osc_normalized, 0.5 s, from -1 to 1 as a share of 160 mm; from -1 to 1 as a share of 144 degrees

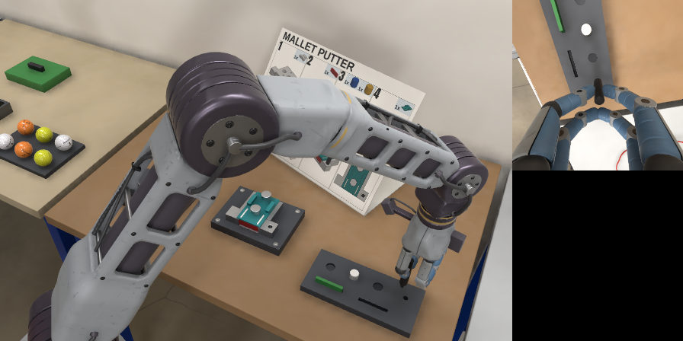R 722 -405 101, 0 0 -100, 98 -17 0, 7, tips 18 -10 146, 18 13 146, -18 5 143, -18 -5 143. Base. Camera 108 -421 842, 65 36 -67, 48 -88 -1

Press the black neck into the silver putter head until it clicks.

[0.041, 0.660, 0.113, 0.000, 0.000, 0.000, 1.00, 0.000, 0.000, 0.000, 0.000, 0.000, 0.000, 0.000, 0.000, 0.000, 0.000, 0.000, 0.000, 0.000, 0.000, 0.000]
